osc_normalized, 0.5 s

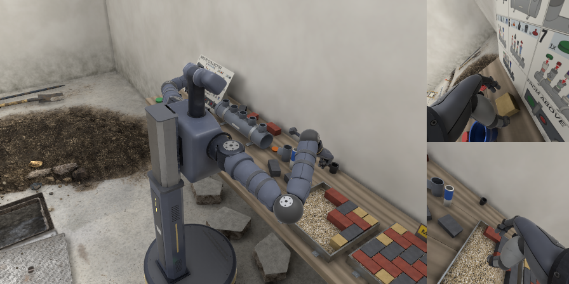R 409 -379 1009, 0 0 -100, 100 -1 0, 54, tips 15 12 124, 24 81 126, 6 81 125, -10 40 66, -22 39 59. L 481 768 845, 0 0 -100, 1 -100 0, 66, tips 15 -6 125, 24 -87 126, 6 -87 125, -10 -40 66, -22 -39 59. Base. Camera -567 -1032 1875, 47 68 -56, 83 -55 2

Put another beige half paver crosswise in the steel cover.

[0.000, 0.000, 0.000, 0.000, 0.000, 0.000, -0.11, 0.000, 0.000, 0.000, 0.000, 0.000, 0.000, 0.000, 0.000, 0.000, 0.000, 0.000, 0.000, 0.000, 0.000, 0.000, -0.008, -0.002, -0.113, 0.000, 0.000, 0.000, -0.36, 0.000, -0.010, 0.000, 0.000, 0.010, 0.000, 0.000, 0.013, 0.000, 0.000, 0.000, 0.000, 0.000, 0.000, 0.000, 0.000, 0.000, 0.000]
